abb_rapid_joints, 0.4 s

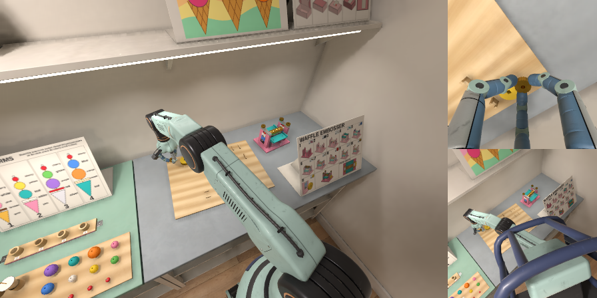R joints -16 69 40 -1 68 0, 669 196 81, 0 0 -100, 96 29 0, 20, tips 0 -17 146, 16 9 146, -16 9 146. Torso joints 322. Base. Camera 41 178 754, 63 -28 -72, -40 -91 0
MoveAbsJ [-16.3,68.5,39.8,-1.4,68.1,-0.1], vmax, fine, tool0;
g_MoveTo 19.8;
Set_thumb [0.0,-16.9,145.9];
Set_index [16.2,9.1,146.0];
Set_middle [-16.1,8.6,146.1];
Set_torso [321.7];
Set_base [0.0,0.0,0.0];

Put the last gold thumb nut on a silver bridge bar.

MoveAbsJ [-14.4,65.3,45.5,-1.3,65.6,-6.9], vmax, fine, tool0;
g_MoveTo 5.2;
Set_thumb [0.0,-4.6,139.8];
Set_index [-1.1,-0.4,135.8];
Set_middle [1.1,-1.1,136.1];
Set_base [0.0,-0.1,0.0];
